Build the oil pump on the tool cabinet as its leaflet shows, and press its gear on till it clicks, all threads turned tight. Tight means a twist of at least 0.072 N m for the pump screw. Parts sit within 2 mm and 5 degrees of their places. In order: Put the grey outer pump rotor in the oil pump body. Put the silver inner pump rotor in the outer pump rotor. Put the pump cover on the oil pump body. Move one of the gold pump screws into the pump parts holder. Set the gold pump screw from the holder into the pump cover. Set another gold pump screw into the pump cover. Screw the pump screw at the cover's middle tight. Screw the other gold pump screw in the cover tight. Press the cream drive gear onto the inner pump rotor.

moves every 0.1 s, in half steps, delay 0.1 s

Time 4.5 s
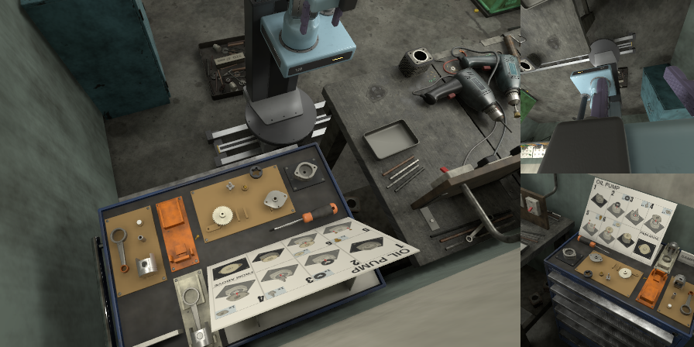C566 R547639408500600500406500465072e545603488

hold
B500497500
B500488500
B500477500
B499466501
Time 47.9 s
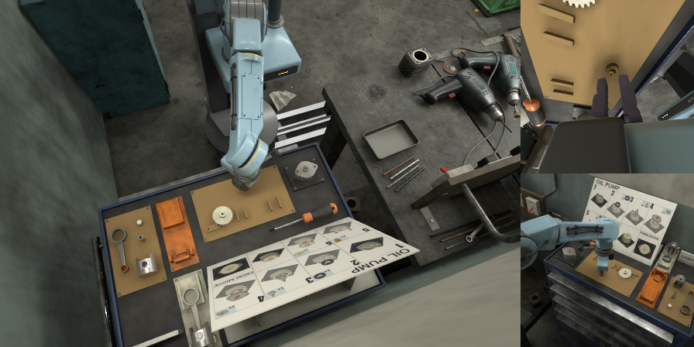C566 R495715332500600500424500565016e495641411

R500522500
R500514500
R497506503
R496502505
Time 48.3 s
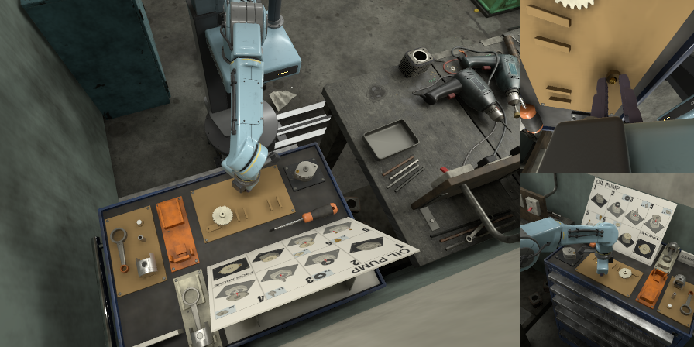C566 R495718332500600500424500566016e495642410

R497500503500500500484
hold
R500500500
hold
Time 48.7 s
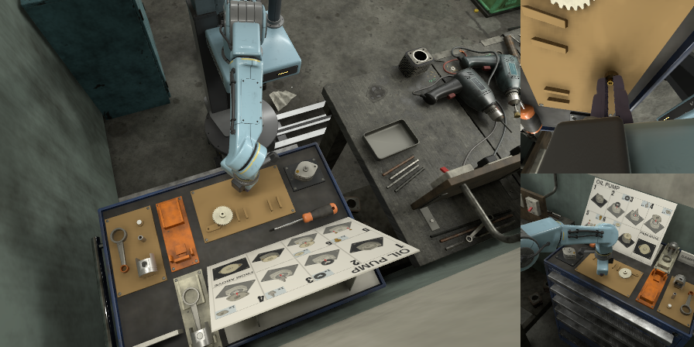C566 R495718333500600500424500566008e494641410

hold
hold
hold
hold
R500492500
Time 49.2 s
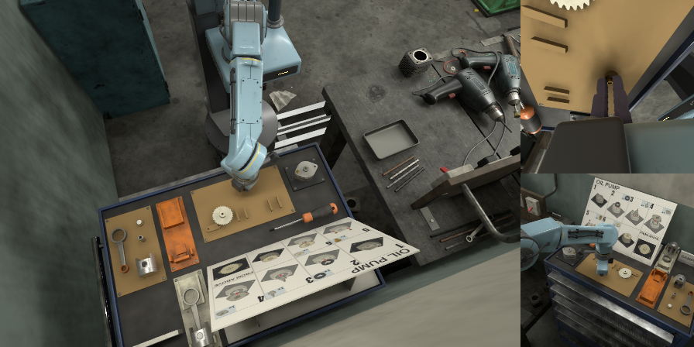C566 R495718333500600500424500566007e494641411

R500482500
R502468501
R510452502500498500500
R525436507500494500500
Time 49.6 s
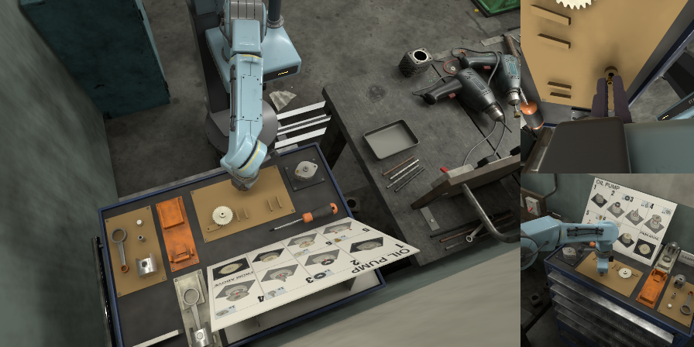C566 R495713333500600500424500565007e495639412

R544424514500492500500
R568426520500488500500
R588434525500486500500
R603454529500484500500
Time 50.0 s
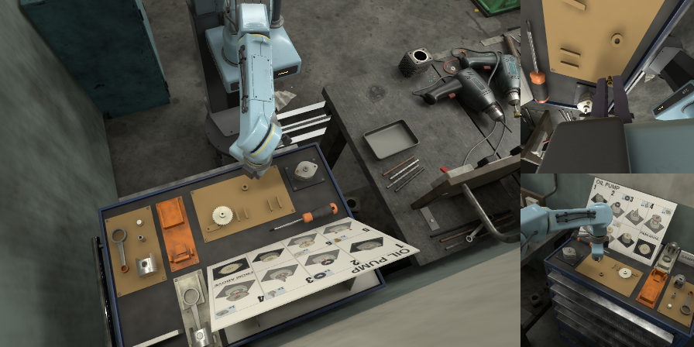C566 R505699335500600500420500560007e499635416

R610474533500480500500
R611506531501480498500
R606530528501482498500
R592554524500484500500
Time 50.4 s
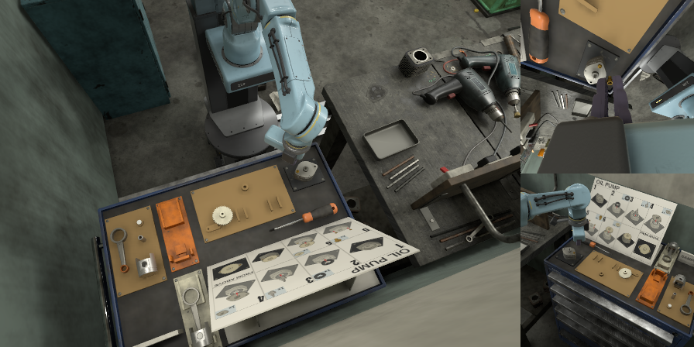C566 R528693342500600500413500549007e509632421

R576568521500486500500
R549560513500490500500
R527542508
R512520503
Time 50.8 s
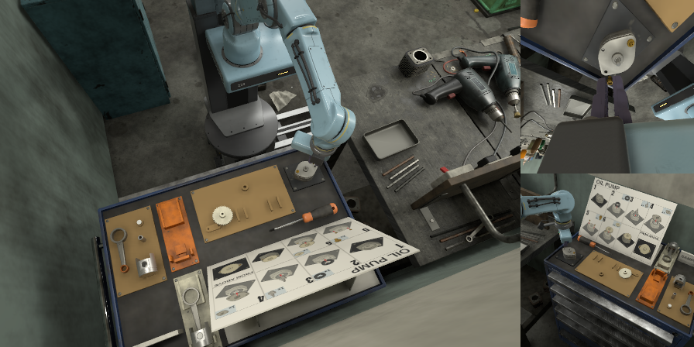C566 R545707347500600500408500539007e517635421

R502506501
hold
hold
hold
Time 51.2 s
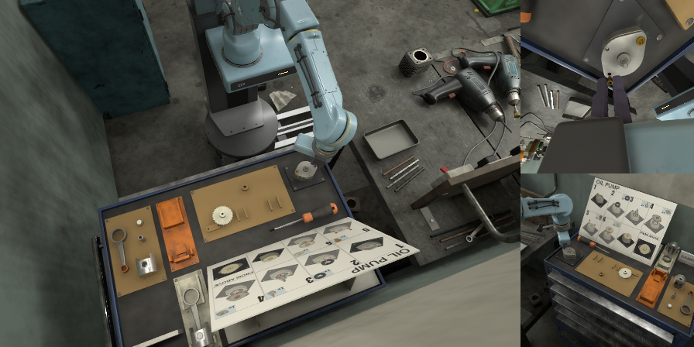C566 R546709348500600500408500539007e517635421

R500502500
R500504500
R500506500
R500508500
R500510500
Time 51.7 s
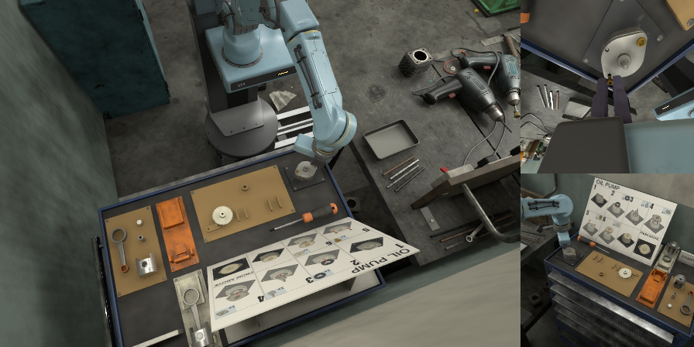C566 R546710348500600500408500539007e518635421

R500510500
R500508500
R500508500
hold
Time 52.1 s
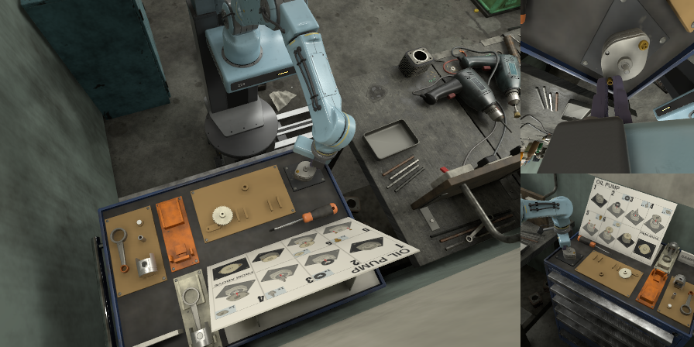C566 R546712348500600500408500539007e518636421

R500500500
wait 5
R500500500500500500510
R500500500500500500505
hold
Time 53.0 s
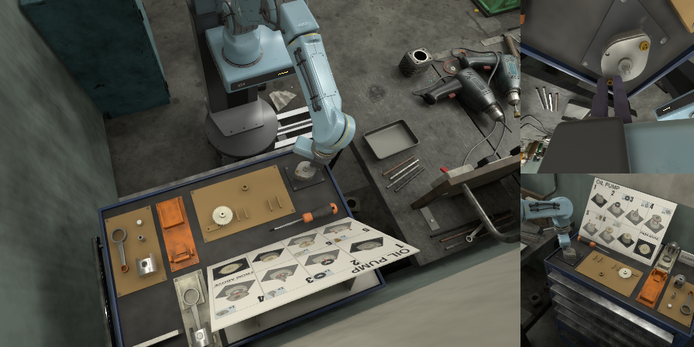C566 R546712348500600500408500539008e518636421

hold
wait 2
R500498500
R502494501500504500500
R503490499500512500500
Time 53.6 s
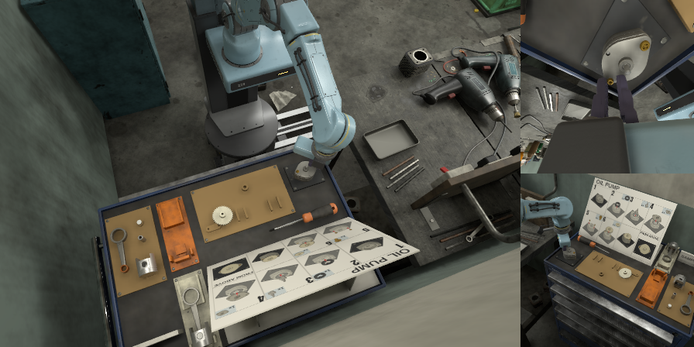C566 R546712347500600500408500540013e518636421

R501488498500532500500
R499490497500550500500
R499492497500560500500
R499496497500564500500
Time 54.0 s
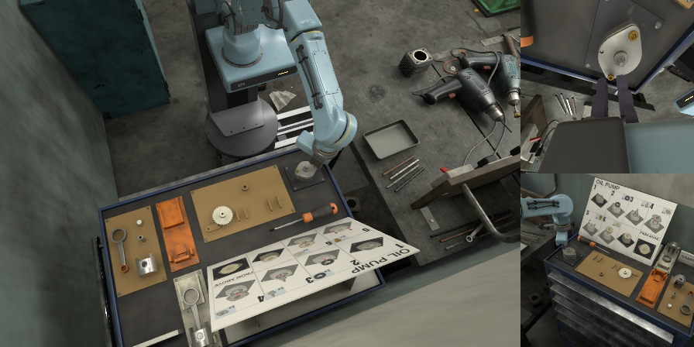C566 R546709347500600500423500564013e519636421

R496500498500552500500
R498502499500536500500
R498500499500518500500
R500500500501506498500
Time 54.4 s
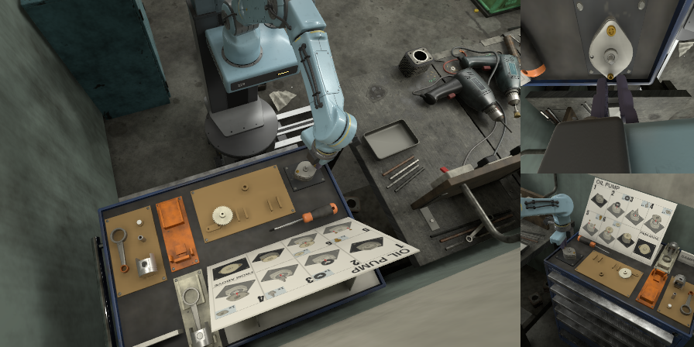C566 R546709347500600500450500586013e522636422

hold
hold
R503506499499500502500
R504512500
